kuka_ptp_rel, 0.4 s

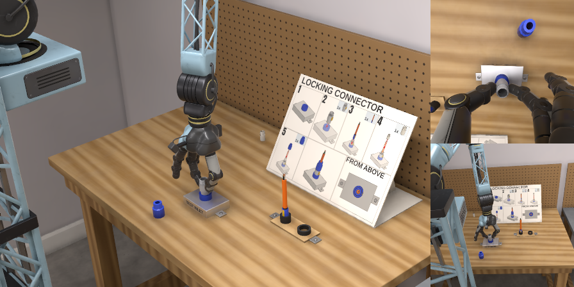R joints 15 64 -8 126 -39 -11 -65, 450 -169 77, -2 0 -100, 8 100 0, 20, tips 0 -23 175, 30 94 176, 0 21 177, -30 94 176. Torso joints 851. Camera -576 -1513 1071, 55 69 -46, 75 -65 -8

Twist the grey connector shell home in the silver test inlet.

PTP_REL {A1 3.02, A2 0.91, A3 2.00, A4 -1.28, A5 -1.93, A6 1.14, A7 -0.24}
GRIP(5.6)
